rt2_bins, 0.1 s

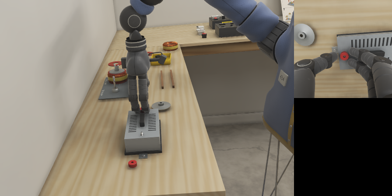R 657 4 76, -1 1 -100, 30 96 0, 24, tips 0 -24 177, 15 24 178, -15 23 178. Camera 746 914 494, -10 -91 -40, -98 15 -9

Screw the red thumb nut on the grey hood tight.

0 129 128 129 128 128 161 215 128 128 128 128 128 128 128 128 128
